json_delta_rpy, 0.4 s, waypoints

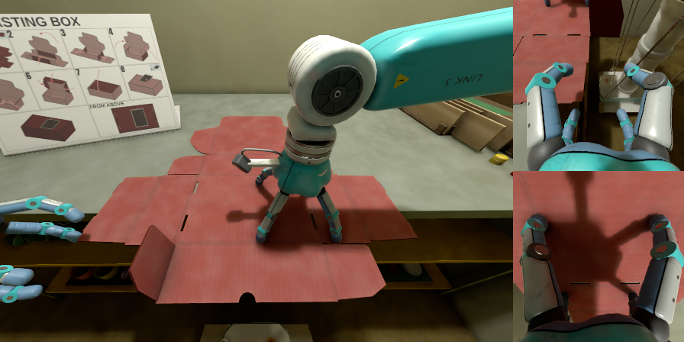R 345 -66 6, 0 1 -100, 71 -70 0, 126, tips 0 -84 117, 84 0 116, 0 84 117, -84 0 117. L 256 286 24, -1 -82 -57, -71 -40 58, 92, tips 0 53 124, 53 0 123, 0 -53 123, -53 0 123. Base. Head 0 43. Camera 159 1 269, 73 0 -68, 0 -100 0

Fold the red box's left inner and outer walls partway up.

{"right": {"position": {"x": -2.3, "y": -1.7, "z": -8.6}, "rotation": {"roll": 0.8, "pitch": 0.1, "yaw": -0.3}, "thumb": {"thumb_x": 0.0, "thumb_y": 3.0, "thumb_z": 1.1}, "index": {"index_x": -2.5, "index_y": 0.0, "index_z": 1.3}, "middle": {"middle_x": 0.0, "middle_y": -7.6, "middle_z": 4.4}, "ring": {"ring_x": 8.0, "ring_y": 0.0, "ring_z": 4.5}}, "left": {"position": {"x": 11.6, "y": -36.1, "z": 23.0}, "rotation": {"roll": -0.6, "pitch": 0.1, "yaw": 0.0}, "thumb": {"thumb_x": 0.0, "thumb_y": -0.6, "thumb_z": 0.2}, "index": {"index_x": 0.3, "index_y": 0.0, "index_z": 0.0}, "middle": {"middle_x": 0.0, "middle_y": -0.3, "middle_z": 0.0}, "ring": {"ring_x": -0.3, "ring_y": 0.0, "ring_z": 0.0}}}
